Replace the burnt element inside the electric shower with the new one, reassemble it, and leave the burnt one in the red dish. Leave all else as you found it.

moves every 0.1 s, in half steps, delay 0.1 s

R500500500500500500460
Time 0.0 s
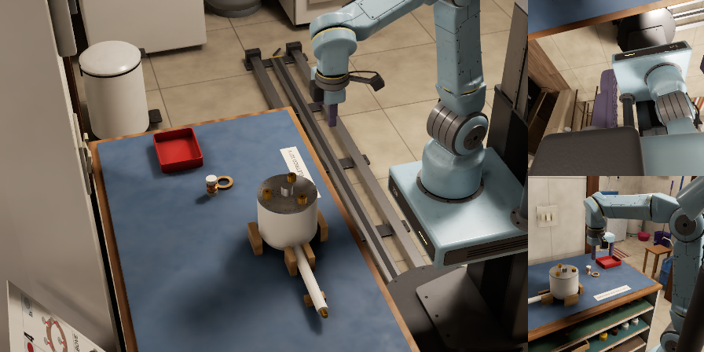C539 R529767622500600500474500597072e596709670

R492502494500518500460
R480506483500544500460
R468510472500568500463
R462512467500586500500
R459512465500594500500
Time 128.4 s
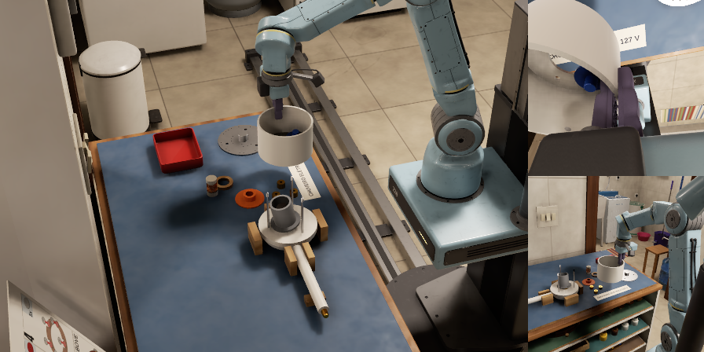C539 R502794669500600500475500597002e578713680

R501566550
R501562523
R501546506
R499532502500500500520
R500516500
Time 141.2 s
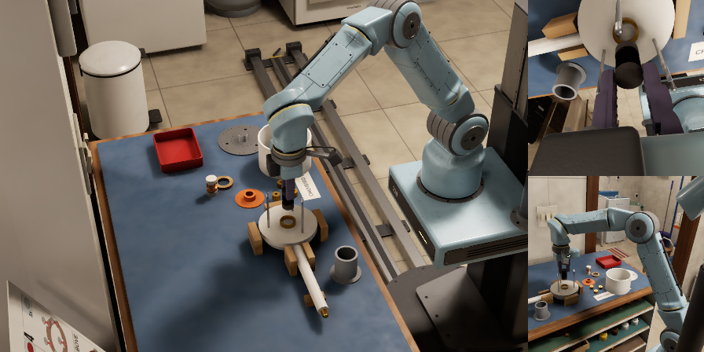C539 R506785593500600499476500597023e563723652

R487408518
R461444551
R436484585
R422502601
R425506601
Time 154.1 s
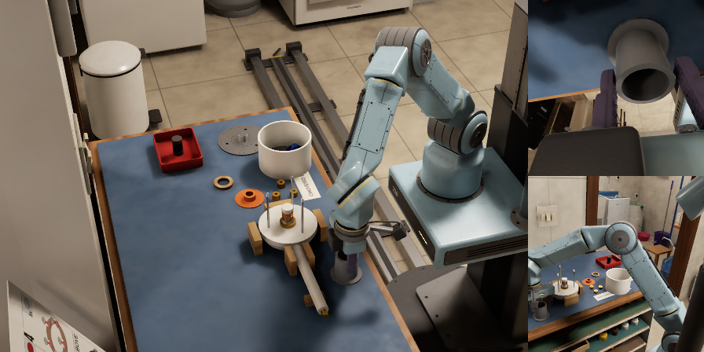C539 R536813563500600500476500597050e565730633

R502500501500500500460
R500500500500500500460
R500500500500500500460
R500500500500500500490
R500500500500500500490
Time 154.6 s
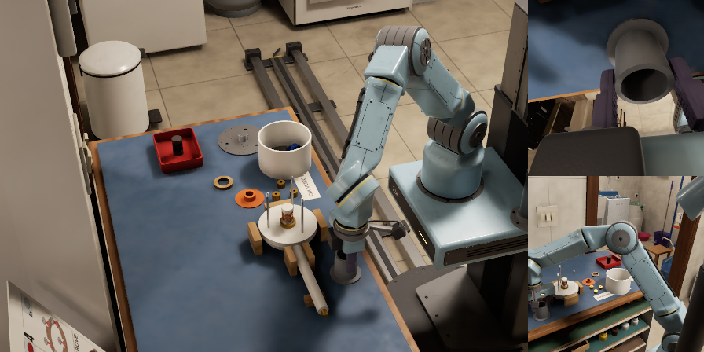C539 R536813563500600500476500597045e565730633

R500500500500500500490
hold
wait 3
R500470500
R498436503
R489406512
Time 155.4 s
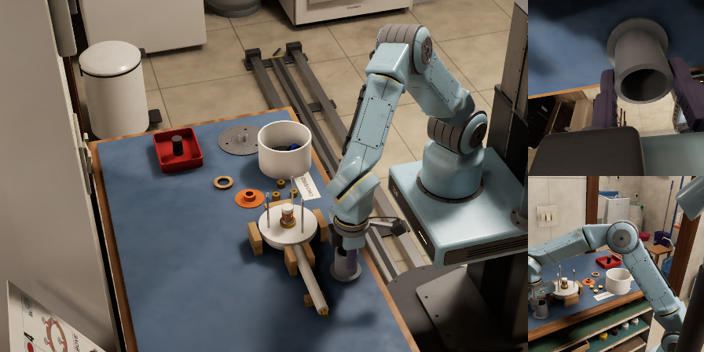C539 R535807564500600500476500597045e567729635

R478390521
R470382528
R465386534
R446412550
R428444569
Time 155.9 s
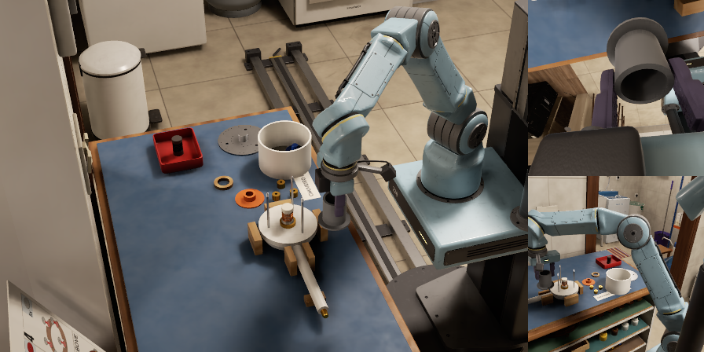C539 R526777573500600500476500597045e569724642

R417478578
R422502574
R434510561
R454510543
R478504521
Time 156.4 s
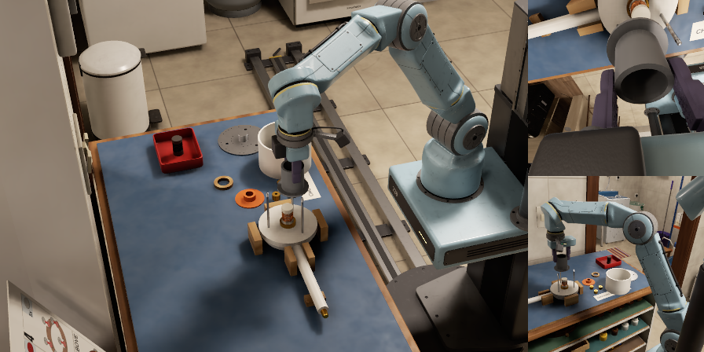C539 R508776590500600500476501597045e564723650

R493502507
hold
hold
R500520500
R501540498
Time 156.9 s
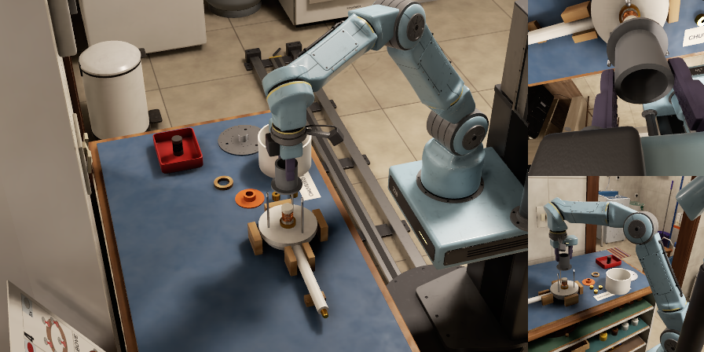C539 R507778591500600500476500597045e563724650

R500550500
R500548500
R500548500e488506503
R501548498
R500548500
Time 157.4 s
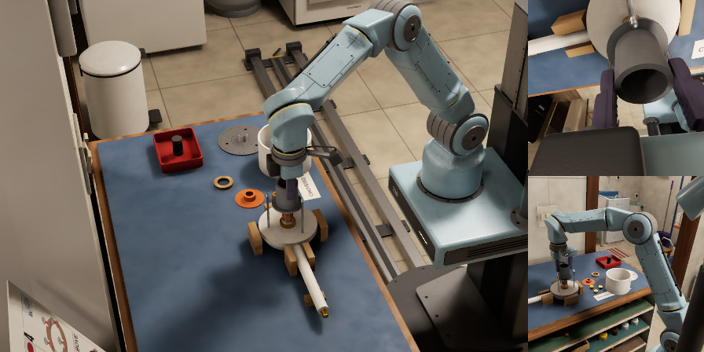C539 R507791591500600500476500597045e561725650

R500546500
R500538500
R500528500
R500520500
R500518500
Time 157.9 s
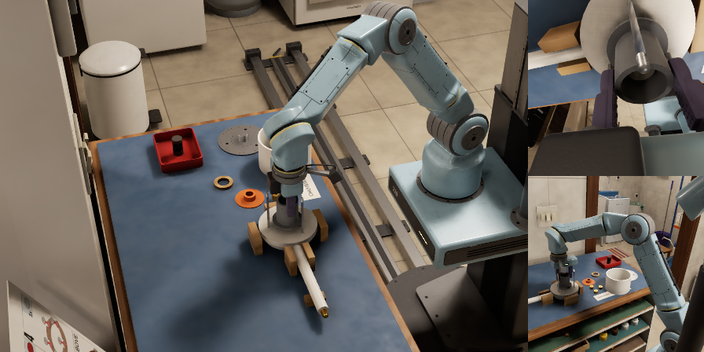C539 R507801591500600500476500597045e559726650

R500512500
hold
hold
R500500500500500500513
hold
hold
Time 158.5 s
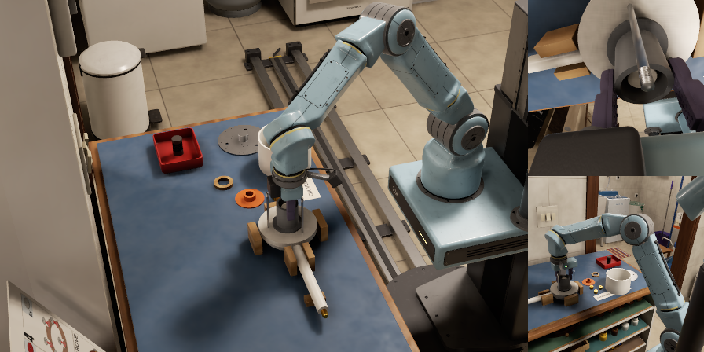C539 R507802591500600500476500597050e559727649

hold
R500490497
R502472494
R502448494
R501426498
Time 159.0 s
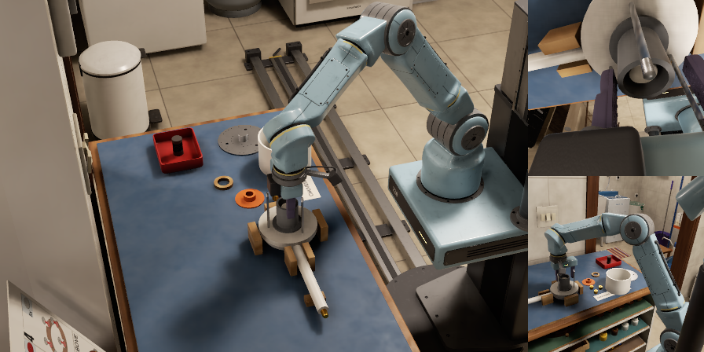C539 R507798590500600500476500597058e560726649

R502426518500496500466
R504440552500488500500
R506466584500480500500
R510486606500476500500
R510498616500474500500
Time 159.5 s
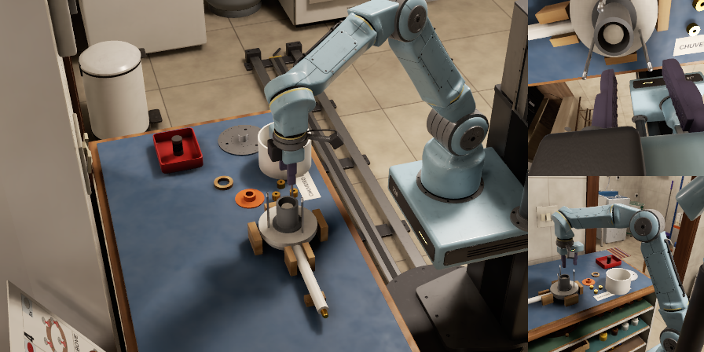C539 R508783603500600500466500594027e569718660

R508504619500472500500
R507510616500474500500
R508520615501476498500
R510530613503478500500
R508538612502480501500
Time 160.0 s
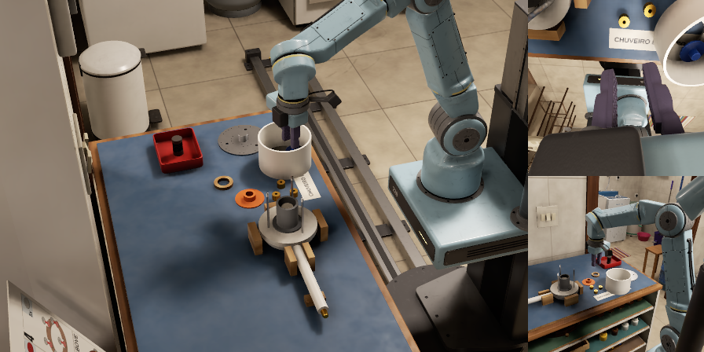C539 R510786635500600499444501583024e581712673

R508542605500482500500
R507542599500482500500
R506534581500486500500
R506526564502490501500
R502516538502494501500
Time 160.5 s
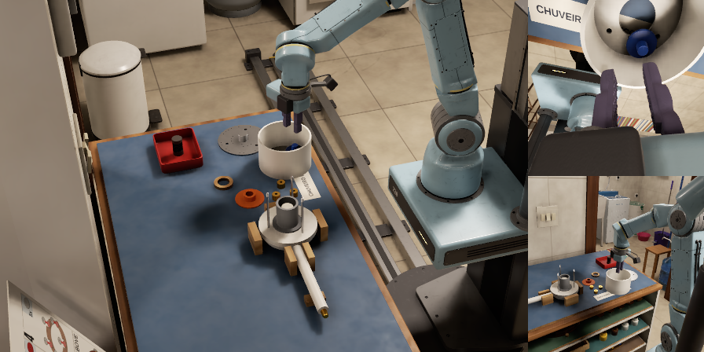C539 R512797661500600499432501573024e585711678

R501506516
hold
hold
hold
hold
R504526505
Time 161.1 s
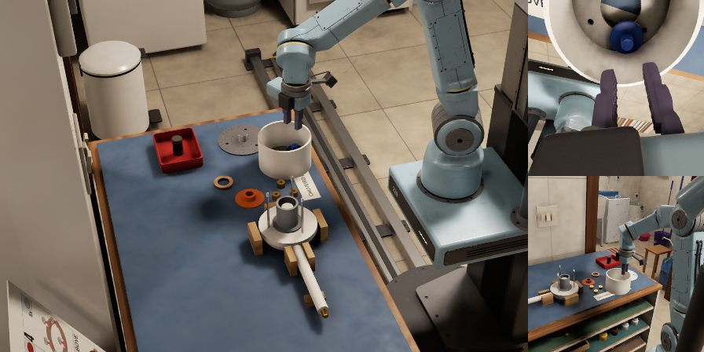C539 R512798664500600500430500572024e585711679

R507554507
R505564506
R503558502
R500552503
R499544502500500500497
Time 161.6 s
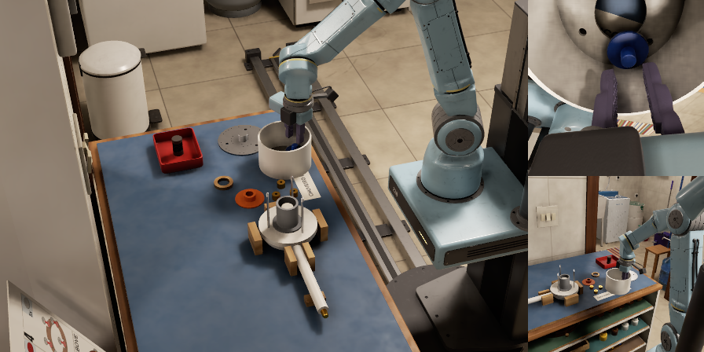C539 R514812666500600500430500572024e578713679

R498530503
R496514505
hold
R499500502
R500500500500500500479
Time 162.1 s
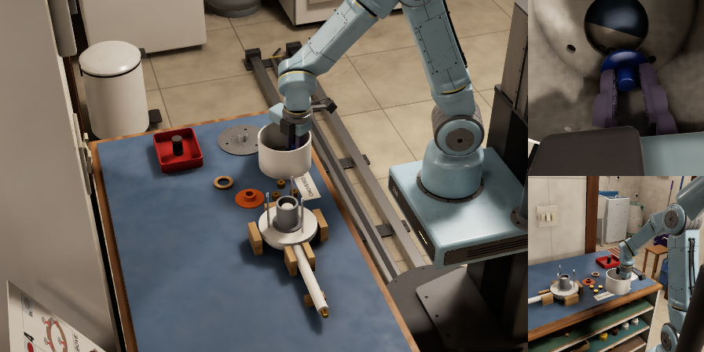C539 R513817666500600500430500572021e575714680

R500500500
hold
hold
hold
hold
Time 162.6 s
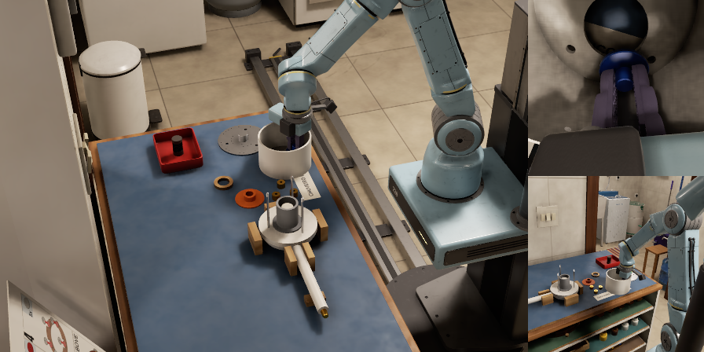C539 R513817666500600500430500572014e575714680

hold
hold
R497490498
R495478496
R497456498
R498436499
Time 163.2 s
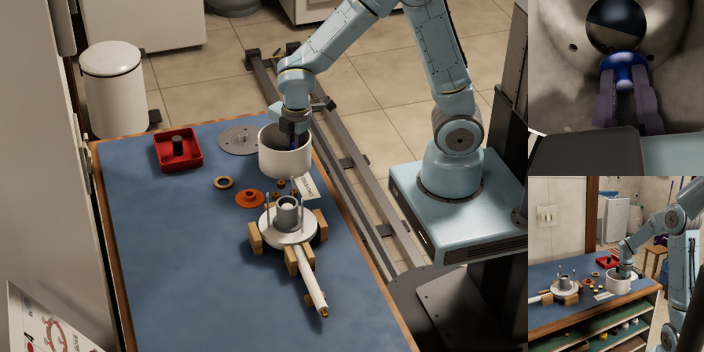C539 R512814666500600500430500572014e578713679

R501418498
R500408490
R498418452500508500500
R496436410501514498500
R496448386501518498500
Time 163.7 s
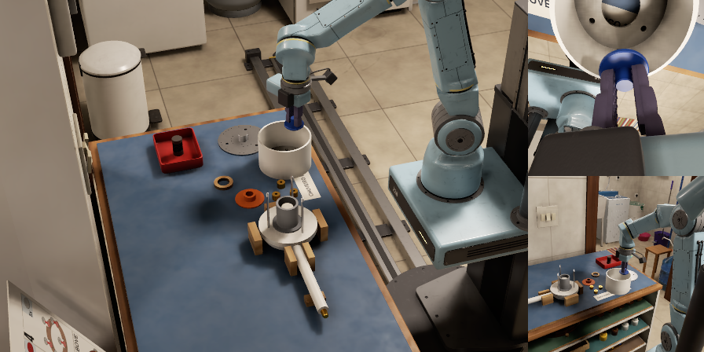C539 R512792659499600500433500575014e586711677

R495454383498520499500
R495460380497520500500
R493468379500522500500
R494482375500528500500
R494496375498530499500e444524457
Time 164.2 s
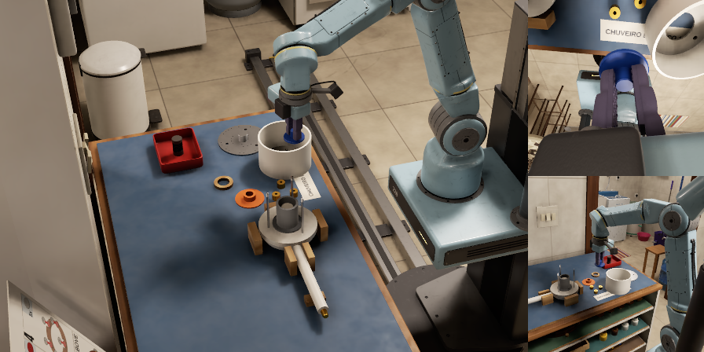C539 R511781626500600500450500586014e577714668

R495504380498530499500
R495508388500532500500
R496508410499526502500
R497504439499516502500
R498502472500508500500
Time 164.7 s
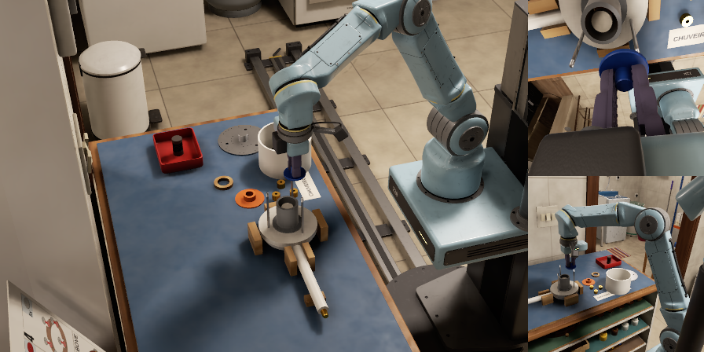C539 R510782597500600500474500596014e566721655

hold
R500500500
hold
R497502500
R486512499
